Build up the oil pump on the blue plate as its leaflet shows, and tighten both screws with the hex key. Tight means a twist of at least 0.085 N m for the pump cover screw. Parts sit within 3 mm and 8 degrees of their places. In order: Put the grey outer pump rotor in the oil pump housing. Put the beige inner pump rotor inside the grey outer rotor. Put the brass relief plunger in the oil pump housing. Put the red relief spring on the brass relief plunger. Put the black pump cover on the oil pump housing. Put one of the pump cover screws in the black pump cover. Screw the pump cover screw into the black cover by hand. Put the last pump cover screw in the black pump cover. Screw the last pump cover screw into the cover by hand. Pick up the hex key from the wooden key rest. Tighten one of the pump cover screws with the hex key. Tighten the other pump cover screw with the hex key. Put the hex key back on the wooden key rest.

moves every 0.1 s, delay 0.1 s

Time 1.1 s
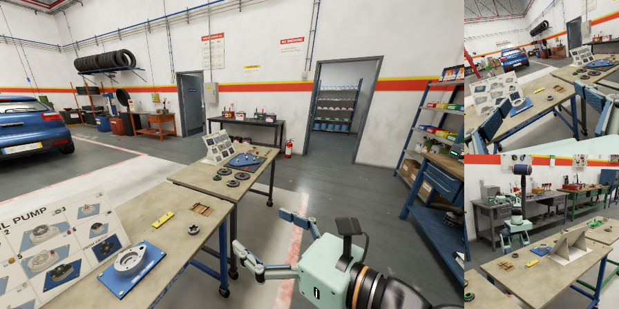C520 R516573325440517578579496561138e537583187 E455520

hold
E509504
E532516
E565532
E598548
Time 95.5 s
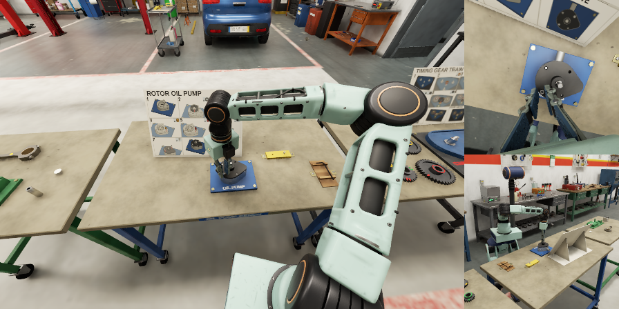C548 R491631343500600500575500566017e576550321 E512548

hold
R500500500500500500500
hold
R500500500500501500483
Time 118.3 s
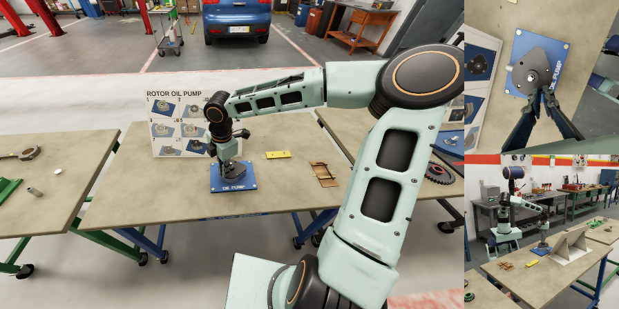C548 R491631343499600500540500408008e565528308 E512548

R501501499500557500500e481480485
R501501499500558499500
R501501499500558499500e480483486
R501501498500559500500
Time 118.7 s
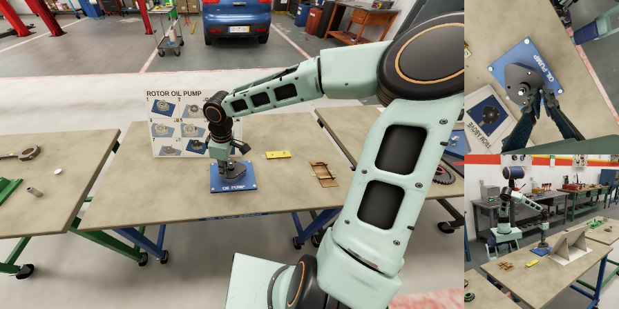C548 R491631344500600500456500410008e557520301 E512548

R501501498500559500500
R501501498500558500500
R501501498500557500500e482490488
R501501498500558500500
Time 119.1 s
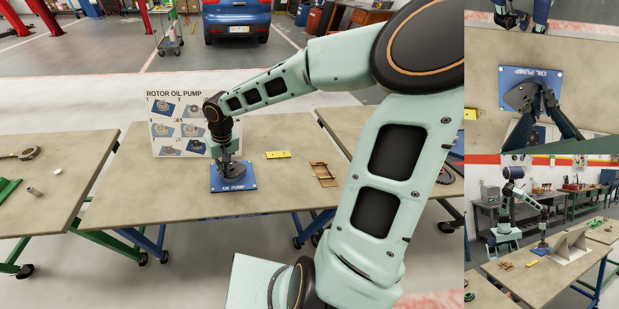C548 R492631344500600500406500466008e550515296 E512548

R501501498500558500500
R500501498500558500500
R500501498500558500500e486495493
R500501498500558500500
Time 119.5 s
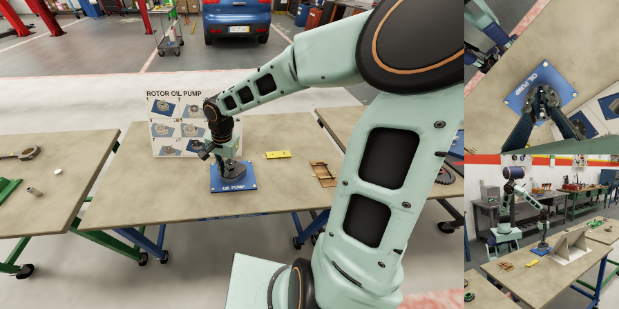C548 R492631344500600500413499550008e542511291 E512548

R500501498500557500500
R500501498500558500500
R500501498500558500500
R500501499500558500500
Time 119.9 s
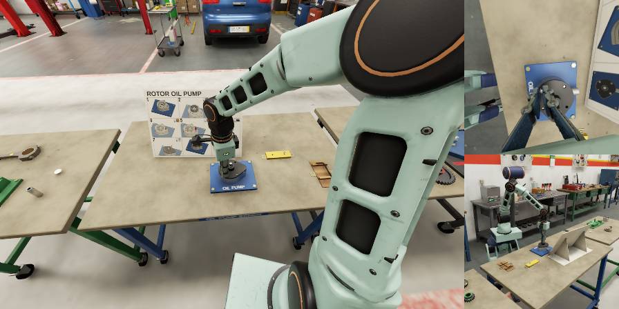C548 R492632344500600501483499599008e537509288 E512548

R500501499499555500500
R500501499500534500500
R500501499500512500500
hold
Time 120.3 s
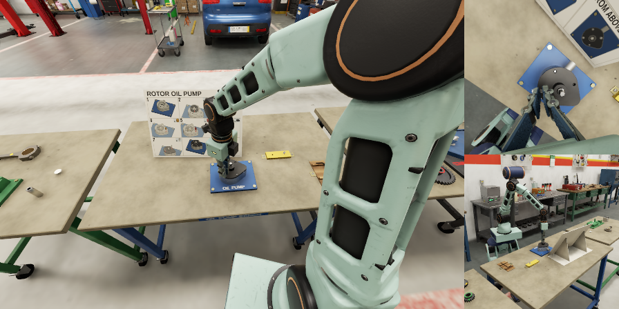C548 R492632344500600500553500585008e533508285 E512548

hold
R500501499500500500510
R500501499500500500506
hold
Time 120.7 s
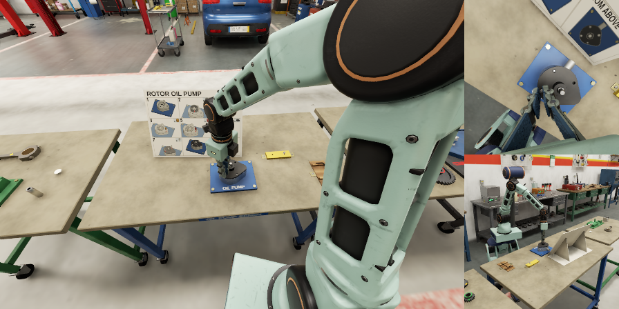C548 R492632344500600500554500584012e532508285 E512548

hold
hold
hold
R500495500
R501488501e505498495
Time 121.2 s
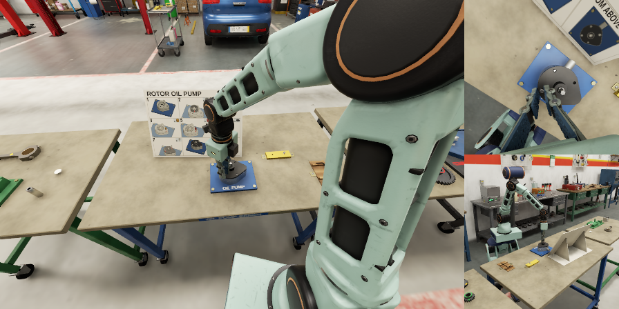C548 R492632344500600500554500584014e532508285 E512548

R504477503500497500500
R510471507499492500500
R521476515499478500500
R532487523500464500510
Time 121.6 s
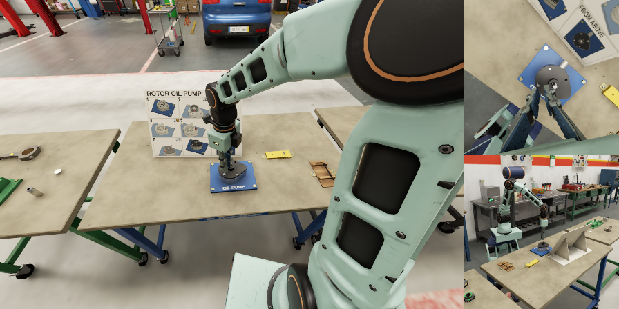C548 R495621346500600500546500589014e535507282 E512548

R538497528500455500500
R538504527499452500500
R537508526499451500500e523510520
R538509525500451500500e525511518
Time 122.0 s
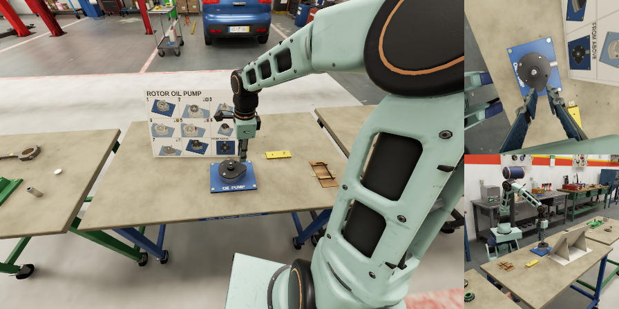C548 R511621357499600499481501598024e542508285 E512548

R539509524501450500500e526512517
R538509523501451500500e527513516
R540509523501451499500e529514515
R541509522500451499500
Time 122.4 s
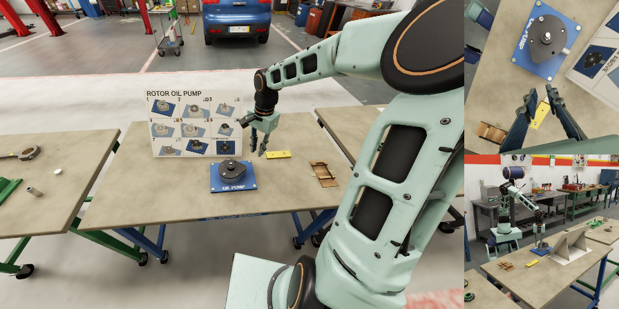C548 R528625368499600500419500559024e553513293 E512548

R540509520500451500500
R540509519500451500500
R541510518501451500500
R540512518500452500500e533523510
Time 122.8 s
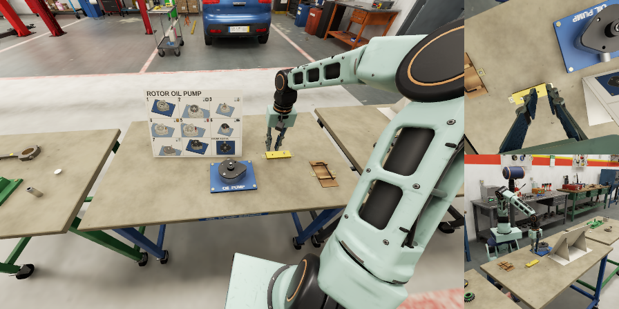C548 R548629377500600500402500481024e570523299 E512548

R536516516500458500500e530525510
R529518513500468499500e523522509
R517516508501481499500e513514506
R508512504
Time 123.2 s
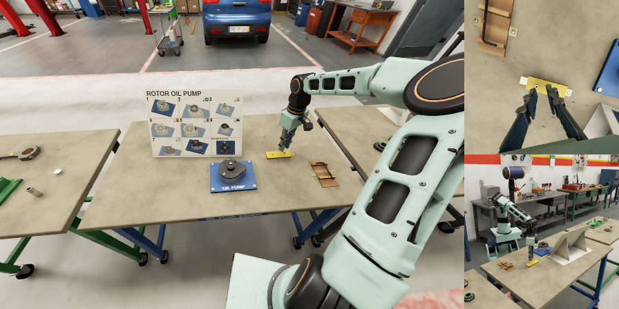C548 R560637383500600500423500437024e580532304 E512548

R502507501
hold
R500500500500500500500
hold
hold
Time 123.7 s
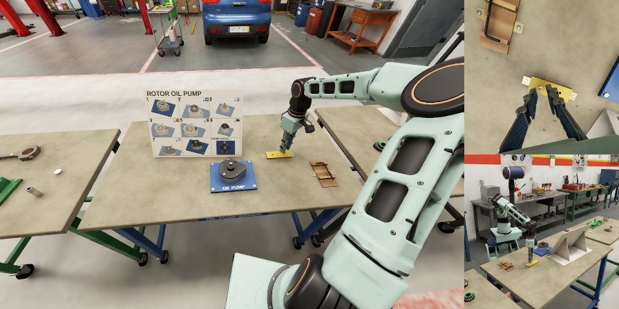C548 R561638383500600500423500436024e581533304 E512548

R501504500
R502509500500501500500
R502512499500502500500
R501511499
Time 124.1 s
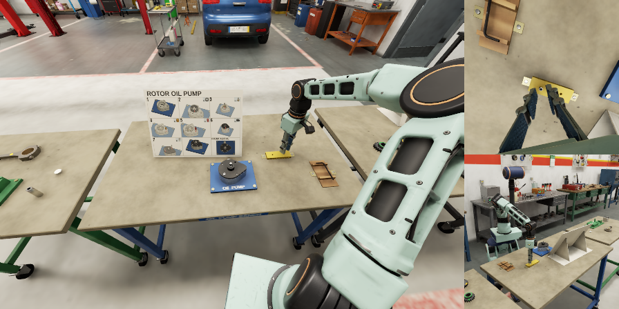C548 R561640383500600500423500437024e581534305 E512548

R500507500
hold
hold
hold
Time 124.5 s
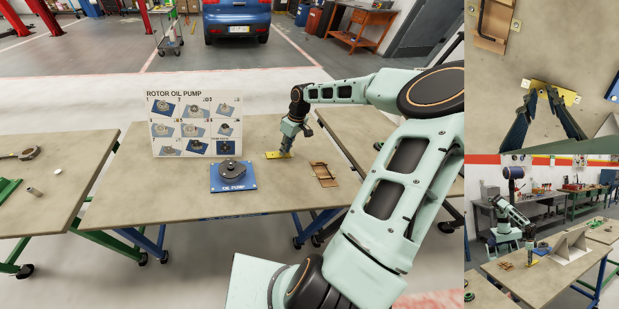C548 R562643383500600500422500437024e581535305 E512548

R500500500500500500476
hold
hold
hold
hold
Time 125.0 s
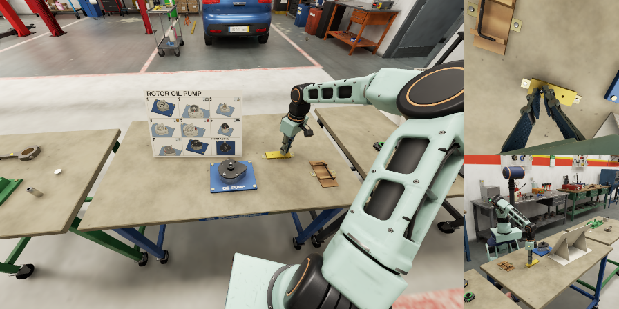C548 R562643383500600500422500437009e581535305 E512548

hold
hold
hold
R500494500
R499488499500499500500
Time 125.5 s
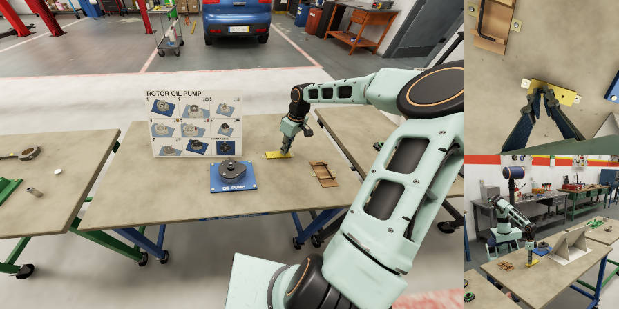C548 R562643383500600500422500437009e581534305 E512548

R490481496500493500500
R480478492500484500500
R472479489500470499500e497491492
R468484487500458500500e501496494
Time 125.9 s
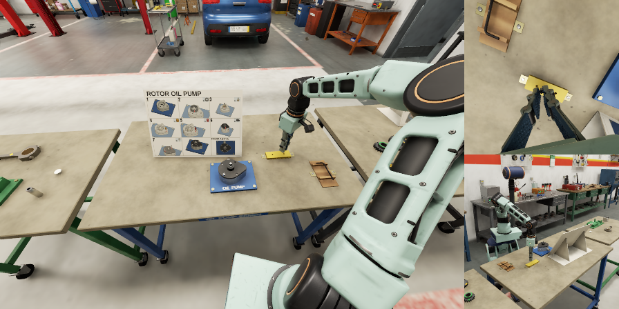C548 R557636381500600500430500429009e579531303 E512548

R467488487499452500500e502499497
R466490487499451500500e502501500
R466491487499451500500e502503502
R466491487499451500500e502504503
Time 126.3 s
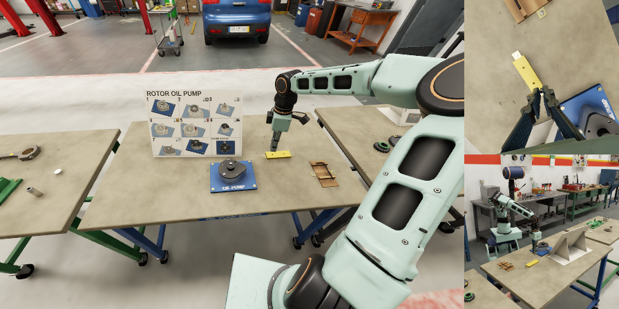C548 R541629375501600500500500400009e580530301 E512548

R465492487499450500500e502506505
R465493487499451500500e501507507
R465493487499451500500e500508509
R465493486499450500500e499509511
